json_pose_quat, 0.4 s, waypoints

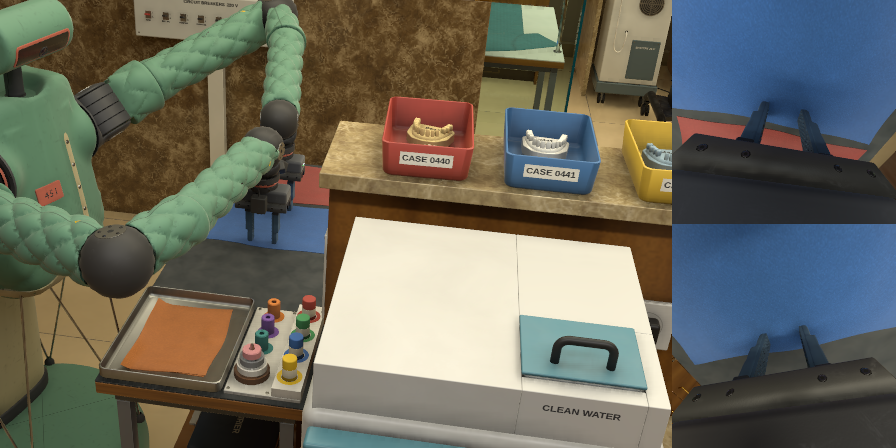R 598 101 14, 0 0 -100, 98 22 0, 42. L 563 250 14, 0 0 -100, -98 -22 0, 42. Base. Camera 1360 -1414 998, -32 81 -49, 92 39 4
{"right": {"position": [0.598, 0.101, 0.014], "rotation": [0.002, 0.624, 0.781, 0.000], "gripper": 0.042}, "left": {"position": [0.563, 0.250, 0.014], "rotation": [0.000, -0.780, 0.626, -0.001], "gripper": 0.042}, "base": [0.000, 0.000, 0.000]}

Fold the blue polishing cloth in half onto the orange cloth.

{"right": {"position": [0.598, 0.101, 0.010], "rotation": [0.001, 0.624, 0.781, 0.000], "gripper": 0.035}, "left": {"position": [0.564, 0.248, 0.012], "gripper": 0.035}}
